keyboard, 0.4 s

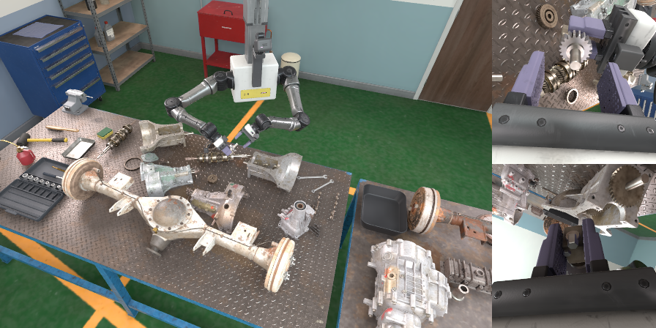R -91 1265 1373, 66 66 -35, -3 48 88, 22. L -19 1209 1405, -74 58 -34, -67 -66 33, 62. Base. Camera 1473, 1 70 71, 100 -1 0

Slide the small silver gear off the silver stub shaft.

R> x21 L> a4 f4 s1
